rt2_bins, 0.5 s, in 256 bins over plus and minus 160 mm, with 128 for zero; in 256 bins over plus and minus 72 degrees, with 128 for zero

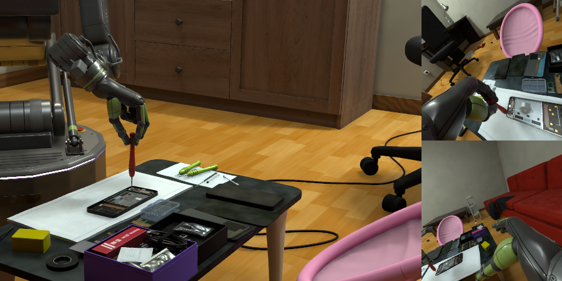R 579 -169 519, 6 86 -50, 97 6 22, 96, tips 15 -12 123, 21 106 124, 4 106 125, -13 107 122, -28 104 102. L 515 260 391, 10 9 -99, -7 -99 -10, 0, tips 14 -41 124, 24 -56 126, 6 -55 125, -11 -43 56, -22 -42 51. Camera 1878 70 796, -93 25 -28, 26 97 2

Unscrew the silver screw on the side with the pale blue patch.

0 128 128 128 128 128 128 0 128 128 128 128 128 128 128 128 128 128 128 128 128 128 128 129 128 128 128 127 177 255 128 128 128 128 128 128 128 128 128 128 128 128 128 128 128
